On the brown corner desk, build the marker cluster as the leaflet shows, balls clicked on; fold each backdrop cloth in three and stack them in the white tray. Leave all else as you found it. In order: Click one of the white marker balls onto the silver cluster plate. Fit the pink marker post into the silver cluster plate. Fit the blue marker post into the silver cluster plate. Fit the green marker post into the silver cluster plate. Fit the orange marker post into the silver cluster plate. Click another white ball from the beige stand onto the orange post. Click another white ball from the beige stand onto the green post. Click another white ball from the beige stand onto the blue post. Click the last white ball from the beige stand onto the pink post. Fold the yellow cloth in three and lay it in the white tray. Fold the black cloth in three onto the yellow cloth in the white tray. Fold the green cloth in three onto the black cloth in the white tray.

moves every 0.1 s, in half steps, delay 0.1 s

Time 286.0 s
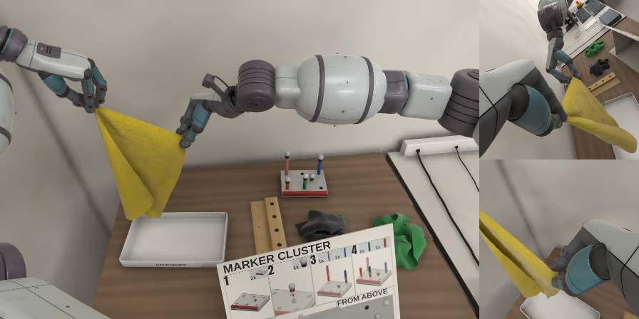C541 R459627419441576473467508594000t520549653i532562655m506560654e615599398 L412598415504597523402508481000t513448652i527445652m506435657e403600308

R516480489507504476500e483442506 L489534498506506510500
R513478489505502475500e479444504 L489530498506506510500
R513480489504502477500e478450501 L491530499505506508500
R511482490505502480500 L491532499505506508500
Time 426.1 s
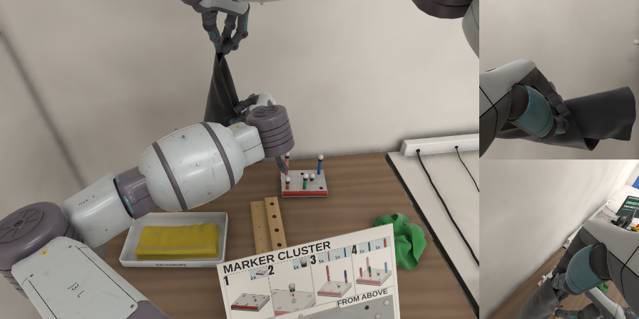C541 R487580446488595528592500540000t519547654i526562654m506558654e575528380 L495628438435552555444517419009t522457654i530429655m506426655e417608327

Lt500495499i500507499m500506499
Lt500495500i500506499m500506500
Lt500494500m500506500
Lt500499499i500503499m500505500
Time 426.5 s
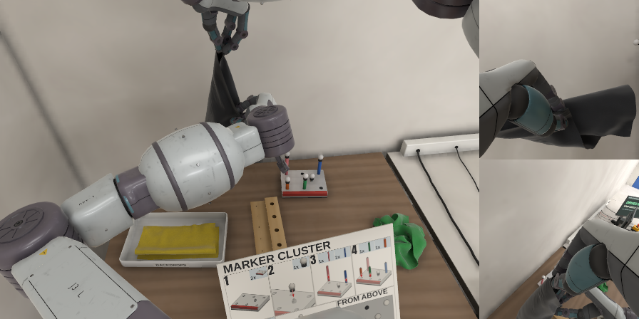C541 R487580446488595528592500540000t519547654i526562654m506558654e575528380 L495628438435552555444517419000t522453654i530435656m506434655e417608327

Lt500491497i500509497m500503498
Lt501481494i499515495m500505497
Lt502473490i499519492m501507496
Lt503472489i498520492
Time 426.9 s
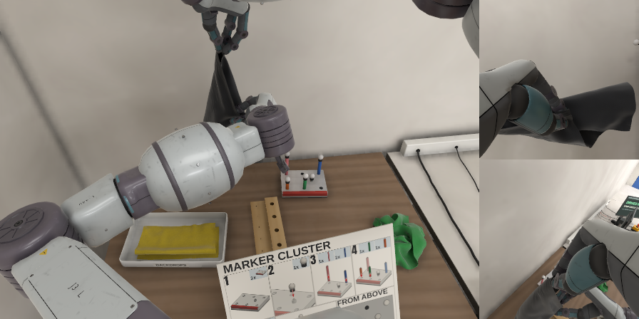C541 R487580446488595528592500540000t519547654i526562654m506558654e575528380 L495628438435552555444517419000t522453654i530436655m506439654e417608327

hold
Li493514494
hold
hold
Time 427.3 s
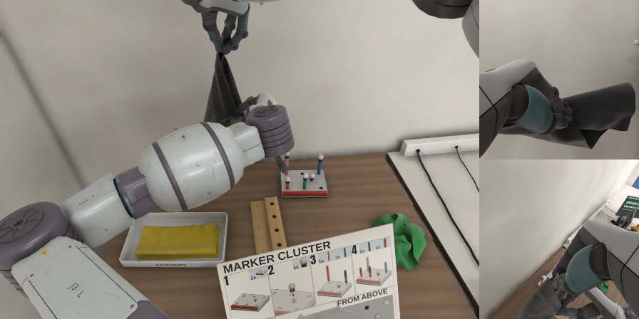C541 R487580446488595528592500540000t519547654i526562654m506558654e575528380 L495628438435552555444517419000t521452654i536440654m507440654e417608327

Li497516493
hold
hold
hold
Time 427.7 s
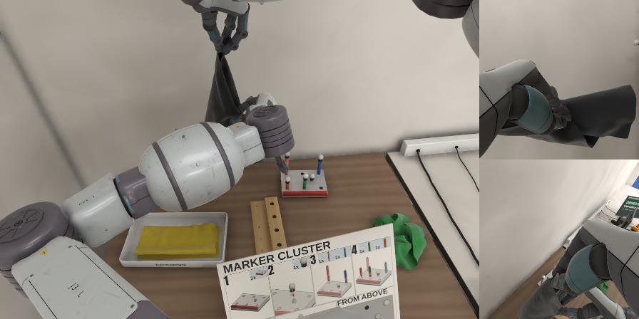C541 R487580446488595528592500540000t519547654i526562654m506558654e575528380 L495628438435552555444517419000t520451654i532439655m507439654e417608327

hold
hold
hold
hold
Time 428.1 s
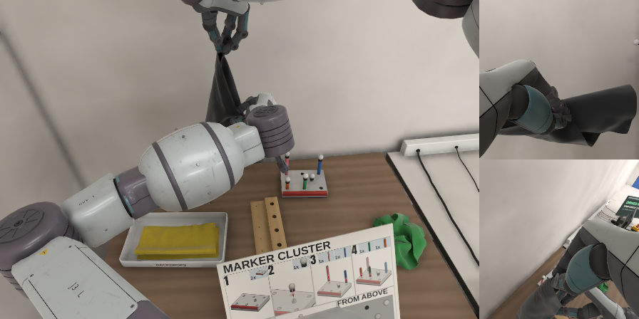C541 R487580446488595528592500540000t519547654i526562654m506558654e575528380 L495628438435552555444517419000t520451654i533439655m507439654e417608327

hold
hold
hold
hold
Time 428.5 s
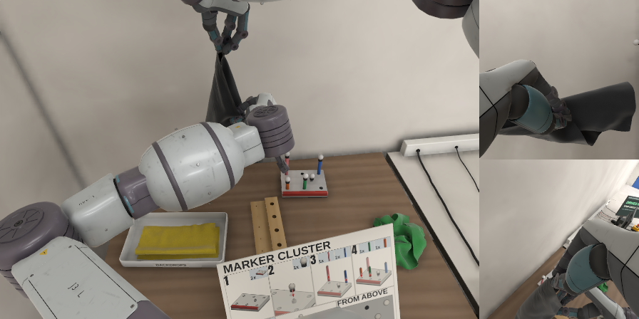C541 R487580446488595528592500540000t519547654i526562654m506558654e575528380 L495628438435552555444517419000t520451654i533439655m507439654e417608327

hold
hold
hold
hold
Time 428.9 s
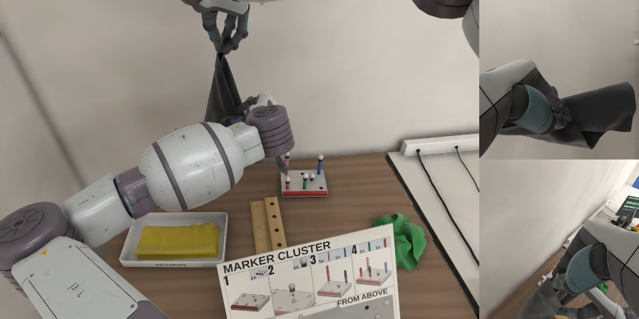C541 R487580446488595528592500540000t519547654i526562654m506558654e575528380 L495628438435552555444517419000t520451654i533439655m507439654e417608327

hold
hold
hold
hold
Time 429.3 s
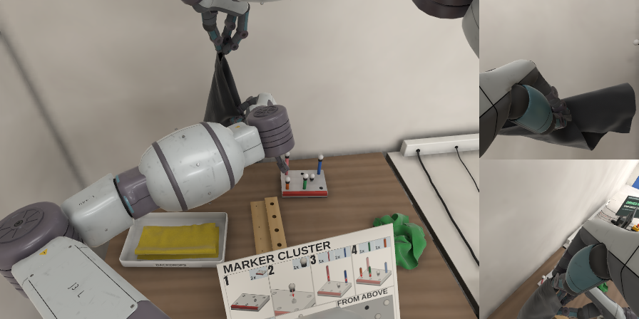C541 R487580446488595528592500540000t519547654i526562654m506558654e575528380 L495628438435552555444517419000t520451654i533439655m507439654e417608327

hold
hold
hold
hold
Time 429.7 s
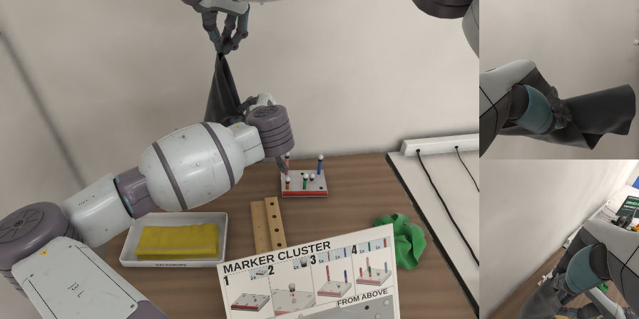C541 R487580446488595528592500540000t519547654i526562654m506558654e575528380 L495628438435552555444517419000t520451654i533439655m507439654e417608327

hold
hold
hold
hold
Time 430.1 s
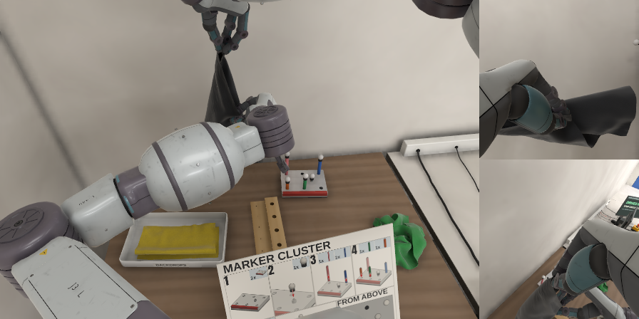C541 R487580446488595528592500540000t519547654i526562654m506558654e575528380 L495628438435552555444517419000t520451654i533439655m507439654e417608327

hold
R498500499500496500500 L496498486499504497500
R499500497499492502500 L491496472498506496500
R498500496499490502500 L485494463495508497500e468484463
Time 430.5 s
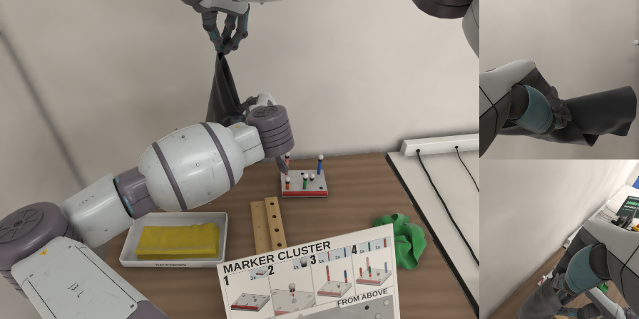C541 R487580446488595528591500541000t519547654i526562654m506559654e575528380 L495628437436552556444517419000t520451654i533439655m507439654e416608326

R499500495499490502500 L482492459495510497500e464480458
R499502495500490500500 L480490456495510497500e462480450
R498504496499488502500 L478492455495512497500e461482444
R494502494499486502500 L474488457496512495500
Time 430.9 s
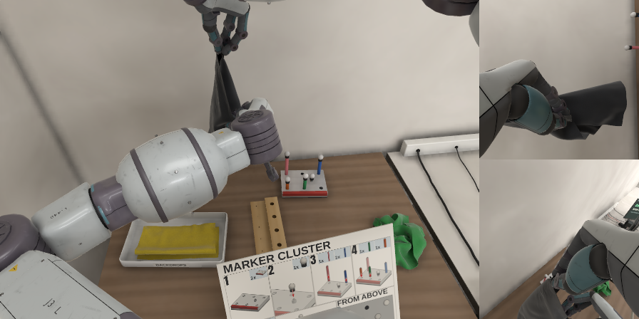C541 R487580445485595526588501547000t519547654i526562654m506559654e578528381 L491626429441556558439516422000t520451654i533439655m507439654e409605318

R495506492497486501500 L471492455494512494500
R494504490497486501500 L466488455493514496500
R494504490499486502500 L464484455493514496500
R493508489499484502500 L460488458491514495500
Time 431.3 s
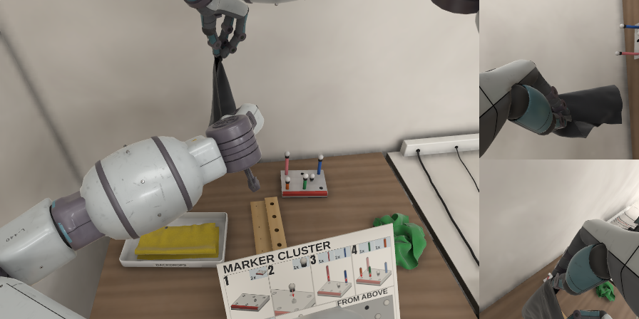C541 R486581444482595524584502555000t519547654i526562654m506559654e582528382 L487624421447559561433515427000t520451654i533439655m507439654e401601304

R491508488497484501500 L458490461492516493500
R492508486497484501500 L452490467492516493500
R490510485499482502500e517496503 L448492470491516495500
R489512484499478502500e521496503 L442492473491516495500
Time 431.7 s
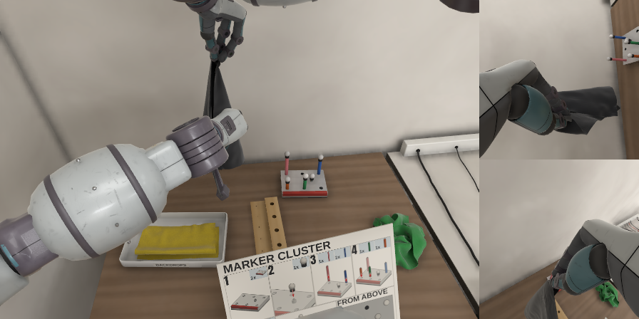C541 R484582441479596520576503565000t519547654i526562654m506559654e585528383 L478622412457564564425514435000t520451654i533439655m507439654e394595287

R487512483497474501500e520500505 L436494474489516496500
R486516480496472500500 L425496477488516497500
R484518476496472502500 L416496481488516497500
R480526472496472502500 L409498481489516496500
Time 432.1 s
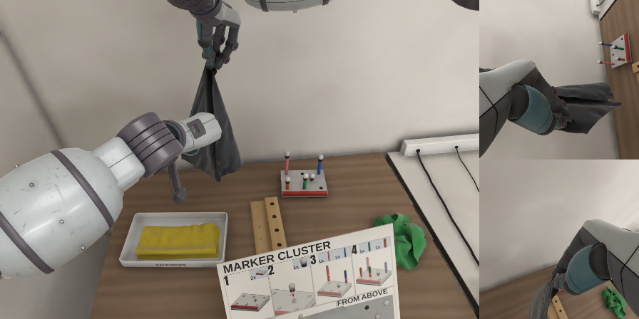C541 R481585437476596516565504576000t519547654i526562654m506559654e589528383 L467621407464569563420512442000t520451654i533439655m507439654e390589270

R478526471497472501500 L407494485489516496500
R478526471497472501500 L408492487488516497500
R477528468496470502500e516512509 L413492490488516497500
R479530469496470502500 L421492493488516497500
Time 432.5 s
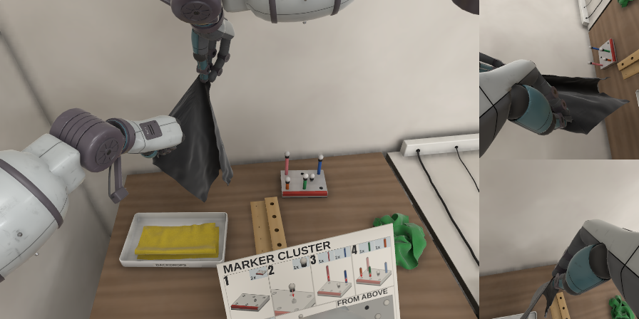C541 R477590430473596508547506588000t519547654i526562654m506559654e592531386 L447620403474575561413509452000t520451654i533439655m507439654e389585257

R481528470496472502500 L430494493488516497500
R482526471496472500500 L440496492487514499500
R482526471496474500500 L447498492488512500500
R486526473497476501500 L453498493491510499500
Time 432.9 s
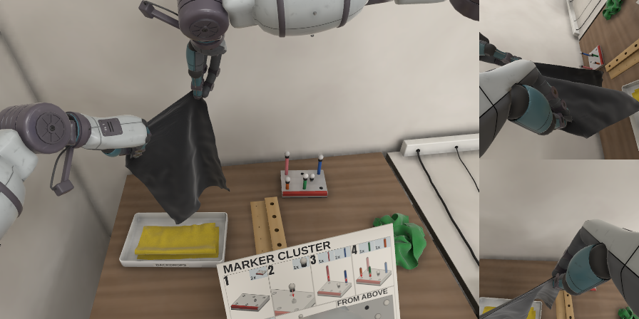C541 R473596424471596501530508595000t519547654i526562654m506559654e595534388 L434619401482579558408508461000t520451654i533439655m507438654e389585254

R487526471497476501500 L455500494491510499500
R488524472497476501500e509512508 L458498496490508501500e501492514
R489526475497478501500 L459498499490508501500
R491526476497478501500 L462498501490508501500
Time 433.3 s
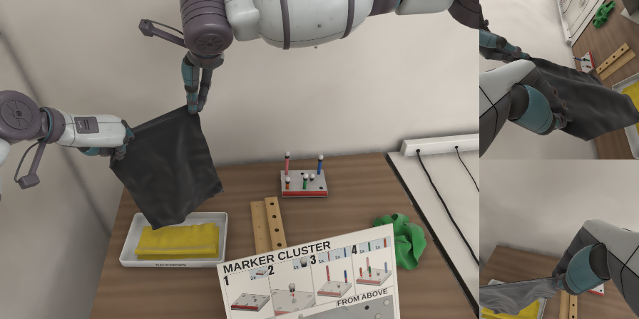C541 R468602417472596493510510599000t519547654i526561654m506559654e596538389 L425618399487583554405505469000t520451654i533439655m507437654e389584255

R491524476498480499500 L464500502490508501500
R493524477497480498500 L466500506492506502500
R493524477497480498500 L469500505492506502500
R494524478498482499500 L473500507493504500500
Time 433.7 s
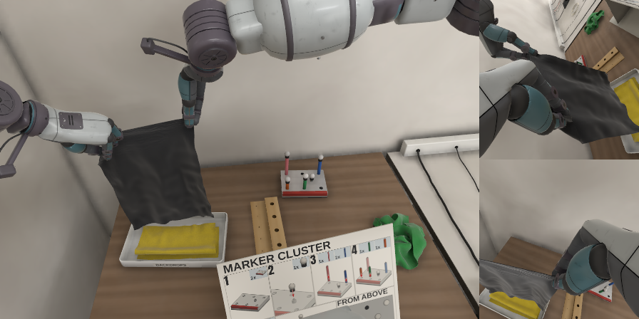C541 R466607411474596488496511599000t519547654i526561654m506559654e597541391 L418617400490586550403503476000t519451654i533439655m507435655e389584259

R496524479497482501500 L474498508493504500500
R498522480497482501500e509512505 L477500507493504500500t505474490
R499520481498484499500 L480498507493504500500
R499520481498484499500 L482500508493502500500
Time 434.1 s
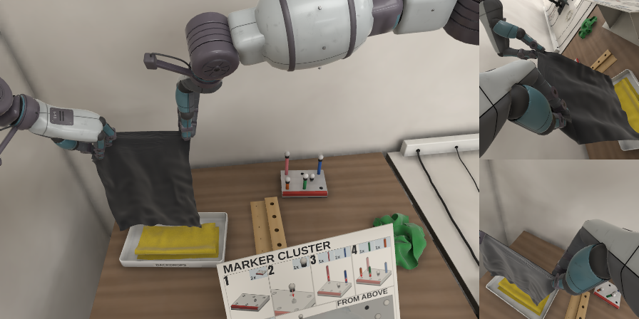C541 R464612406476596483483513598000t519547654i526561654m506559654e597545392 L414617401492588546402501481000t519450653i533439655m507433657e389584264

R499522481497486498500 L482500508493502500500
R502520485497488498500 L483500509495502501500
R501516487499488497500 L485500510496500500500
hold
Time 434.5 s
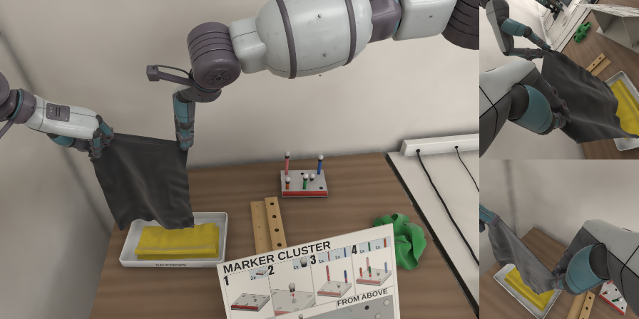C541 R462616402478595480473514595000t519547654i526562654m506559654e597547393 L412617402494590543401500486000t519449653i533438655m507431657e390584269

R506506497
L490498501500496500500
hold
hold
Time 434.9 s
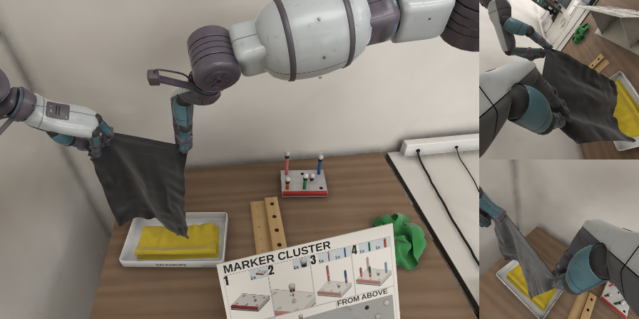C541 R462616401479596480470513594000t519547654i526562654m506559654e597548393 L412617402494591542401500487000t519449653i533438655m507430658e390584270

hold
hold
L490500501
hold
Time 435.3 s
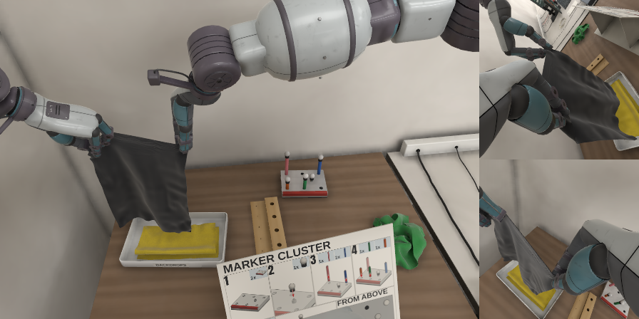C541 R462617401479596480470513594000t519547654i526562654m506559654e597548393 L412617403494591542401500487000t519449653i533438655m507430658e390584271

hold
hold
hold
hold
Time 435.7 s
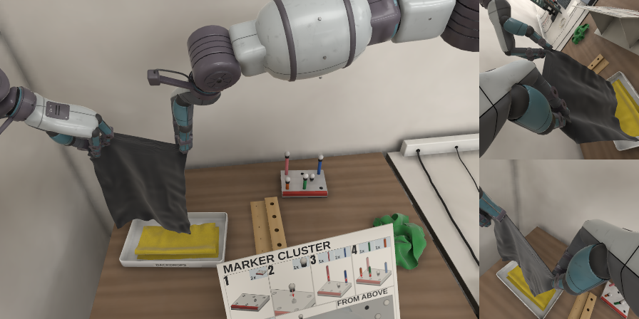C541 R462616401479596480470513594000t519547654i526562654m506559654e597548393 L412617402494591542401500487000t518449653i533438655m507430658e390584270

hold
hold
hold
hold
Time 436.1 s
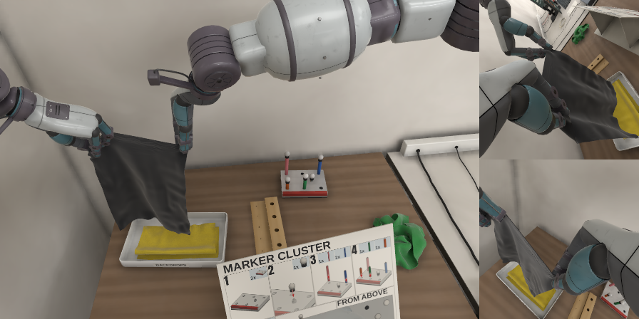C541 R462616401479596480470514594000t519547654i526562654m506559654e597548393 L412617402494591542401500487000t518449653i533438655m507430658e390584270

hold
hold
hold
hold
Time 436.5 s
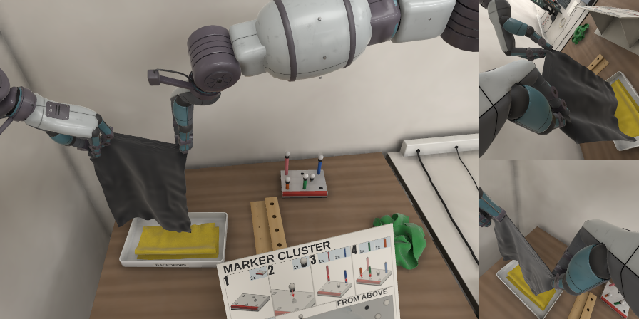C541 R462616401479596480470513594000t519547654i526562654m506559654e597548393 L412617402494591542401500487000t518449653i533438655m507430658e390584270

hold
hold
hold
hold
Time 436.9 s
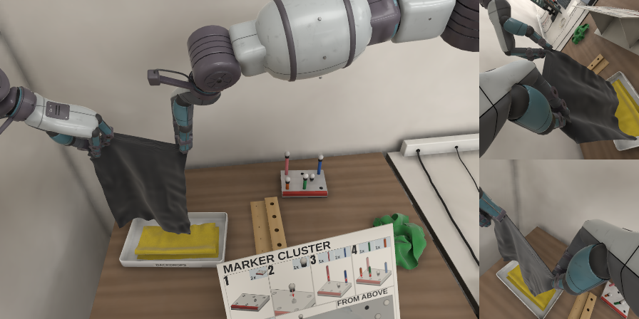C541 R462616401479596480470513594000t519547654i526562654m506559654e597548393 L412617402494591542401500487000t518449653i533438655m507430658e390584270

hold
R510508494 L493504496498496499500
R512512488 L494508490496498500500
R514516480501500498500 L498512483494500499500
R514516476503502499500 L502514478492500498500
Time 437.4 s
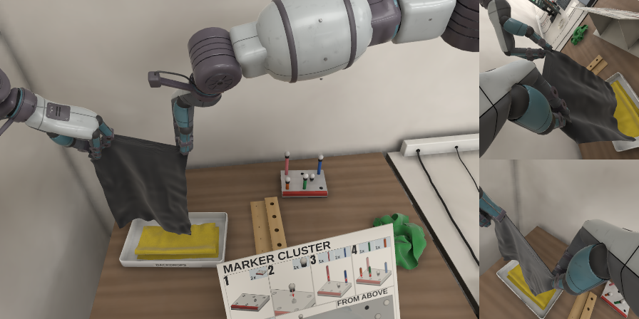C541 R462617400479596480470514594000t519547654i526562654m506559654e597548393 L413618401494591541401499488000t518449653i533438655m507430658e390584270

R515518474 L504516474490502497500
R513518473501502498500e503496499 L505518473489502498500
R513520473501502498500e501494498 L505518473489504498500
R511520474 L506518474489504498500
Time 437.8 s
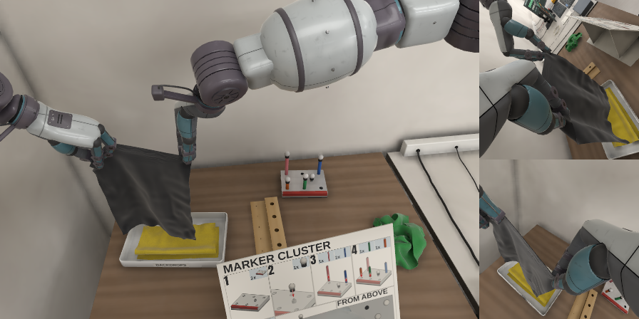C541 R464620395478596481471512595000t519547654i526562654m506559654e598548393 L415621396497593536400500492000t518449653i533438655m507431657e390584269

R511518474501502498500 L506518474489504498500
R511520474 L506520474491504499500
R510520476502502501500 L504522474491504499500
R507522476 L503524476488504500500
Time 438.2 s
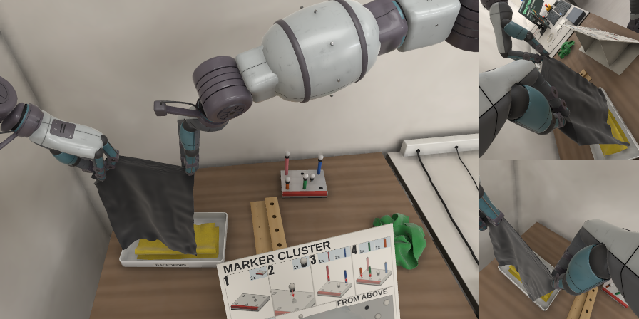C541 R466624390478596482473511596000t519547654i526562654m506559654e598548393 L417625390499595530400500497000t518449653i533438655m507433657e389585267

R504524477 L500524477488504500500
R502526478499500497500e487502499 L497526477488506500500
R500526479 L495528476490506501500e499498497
R500526479 L497528477490504501500e499496497
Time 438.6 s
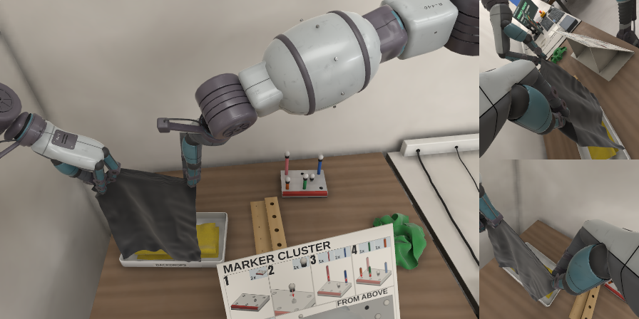C541 R466629385477596483473510596000t519547654i526561654m506559654e597550394 L417630385500597523400500501000t518449653i533438655m507433657e389586266

R502526478 L497526477490504501500
R502524480 L497528477488506500500
R500520484 L498522480491504499500
R500516488 L498518487493502500500
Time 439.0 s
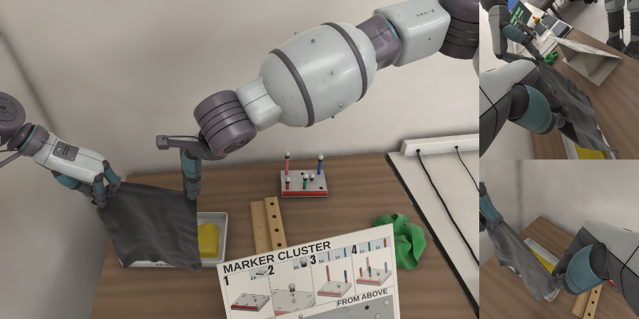C541 R466634381477596483473511596000t519547654i526561654m506559654e594552394 L417635380501599517400500506000t518449653i533439655m507433657e389586266

L498510492
R501502498
hold
L500502500
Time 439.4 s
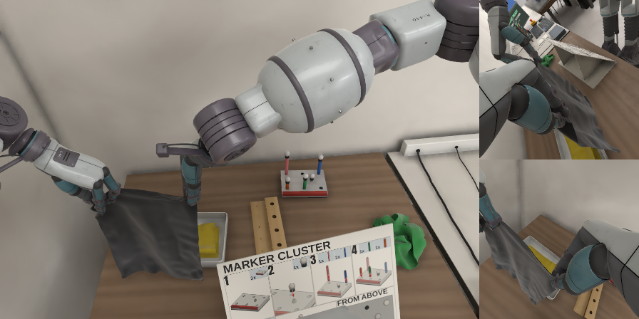C541 R466636379478596483473511596000t519547654i526561654m506559654e593553394 L416637378501599514400500508000t518449653i533439655m507433657e389586266

hold
hold
hold
hold
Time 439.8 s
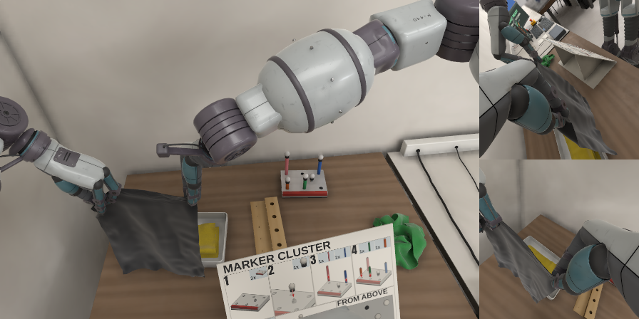C541 R466636379478596483473511596000t519547654i526561654m506559654e593553394 L417637378501599514400500508000t518449653i533439655m507433657e389586266

hold
hold
hold
hold
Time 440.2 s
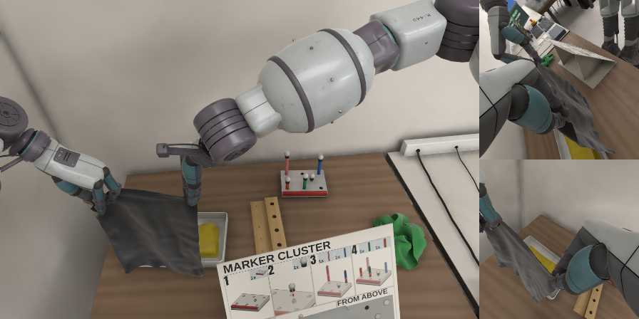C541 R466636379478596483473511596000t519547654i526561654m506559654e593553394 L417637378501599514400500508000t518449653i533439655m507433657e389586266

hold
hold
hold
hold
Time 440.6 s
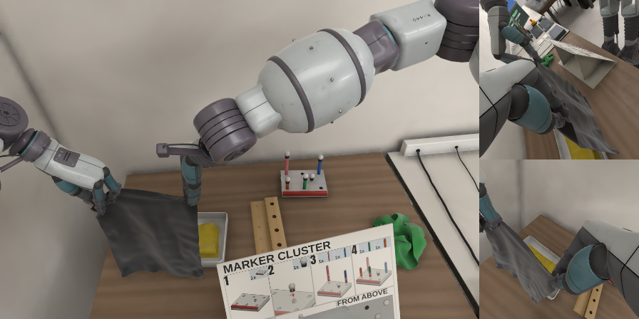C541 R466636379478596483473511596000t519547654i526561654m506559654e593553394 L417637378501599514400500508000t518449653i533439655m507433657e389586266

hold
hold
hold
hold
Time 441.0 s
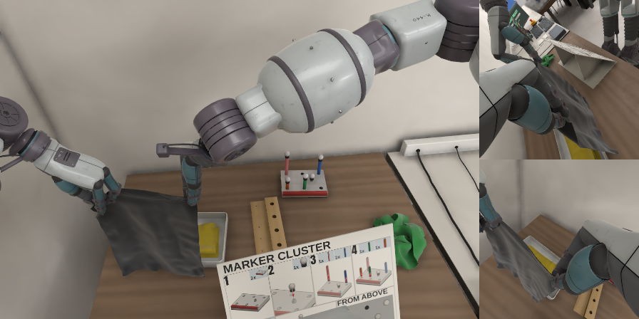C541 R466636379478596483473511596000t519547654i526561654m506559654e593553394 L417637378501599514400500508000t518449653i533439655m507433657e389586266

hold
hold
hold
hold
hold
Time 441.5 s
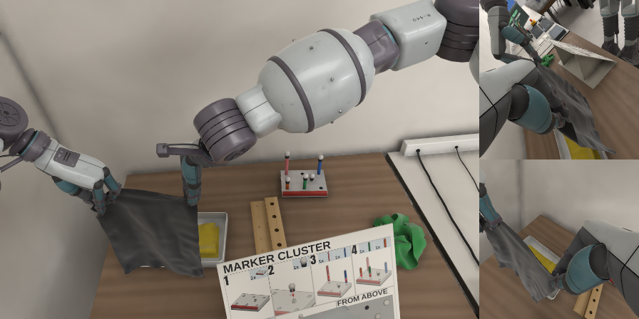C541 R466636379478596483473511596000t519547654i526561654m506559654e593553394 L417637378501599514400500508000t518449653i533439655m507433657e389586266

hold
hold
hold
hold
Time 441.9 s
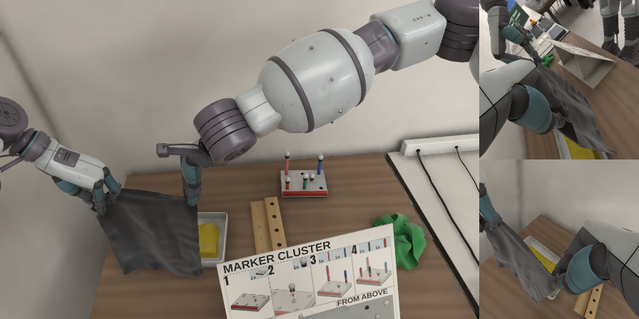C541 R466636379478596483473511596000t519547654i526561654m506559654e593553394 L417637378501599514400500508000t518449653i533439655m507433657e389586266

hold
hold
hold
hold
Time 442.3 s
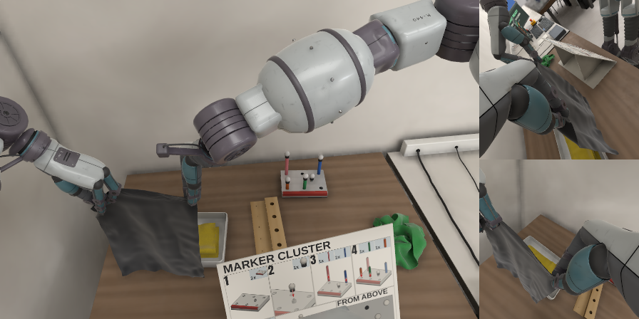C541 R466636379478596483473511596000t519547654i526561654m506559654e593553394 L417637378501599514400500508000t518449653i533439655m507433657e389586266

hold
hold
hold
R503508502 L501508503
R504518505 L501516505
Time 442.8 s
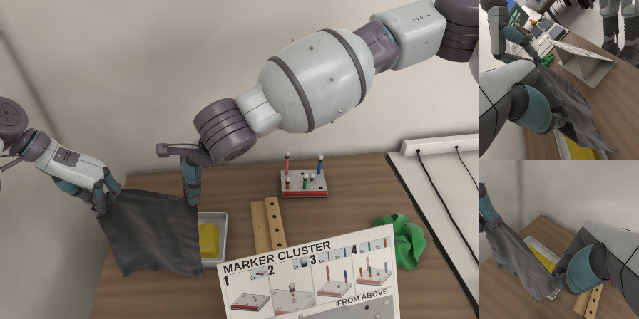C541 R466636379478596483473511596000t519547654i526561654m506559654e593553394 L417637378501599514400500508000t518449653i533439655m507433657e389586266

R505528508 L502526508
R506534510500500500500e501514503 L502530513
R505536515 L503532515
R506532517 L503530518
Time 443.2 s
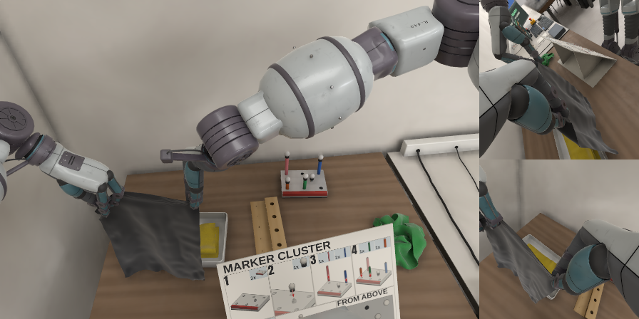C541 R467640380478596483473511596000t519547654i526561654m506559654e594556395 L417642379501599514400500508000t518449653i533439655m507433657e390587268

R506526525 L504526525
R507518532 L502518532
R505514538 L502512536
R504514540e508506502 L501512538
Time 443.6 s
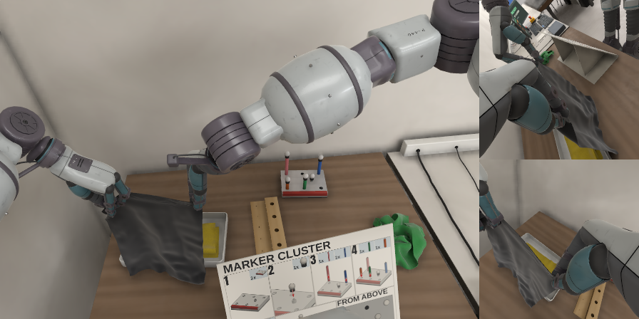C541 R467645384478596483473511596000t519547654i526561654m506559654e595559396 L418646383501599514400500508000t518449653i533439655m507433657e390589272

R504514540e508504502 L500512539
R504510540 L500512539
R504510540 L500510539
R504512540 L501510538e509500536
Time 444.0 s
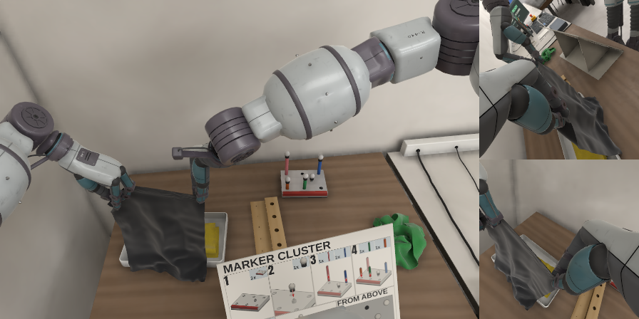C541 R468648392478596483473511596000t519547654i526561654m506559654e597561396 L418649392502599514400500508000t518449653i533439655m507433657e392591280

R504512540 L501512538e510498538
R504512540 L498512538
R504516537 L499516537
R505520535 L499518534
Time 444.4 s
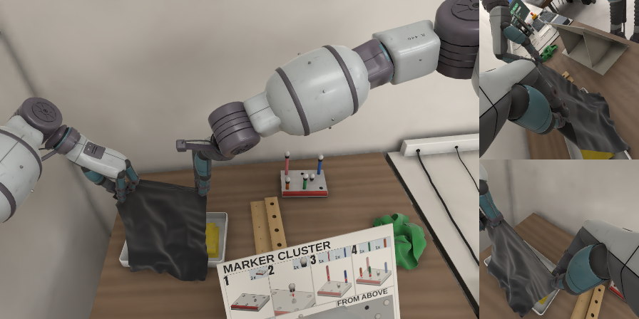C541 R468650400478596483473511596000t519547654i526561654m506559654e598563397 L419651399502599514400500508000t517449653i533439655m507433657e394591288

R505522535 L500522532
R504526533e501512503 L499526530
R503528530 L500528528
R503528530 L498528527
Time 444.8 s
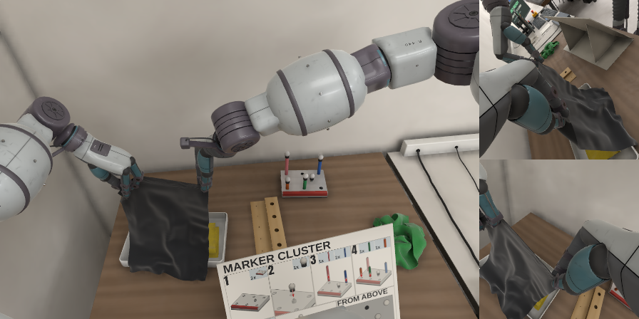C541 R468655406478596483473511596000t519547654i526561654m506559654e599566397 L419655406502599514400501508000t517449653i533439655m507433657e396594295

R505528531 L499528530
R505528531 L499528530
R506530529 L500530528
R505530531 L500528528e515506530
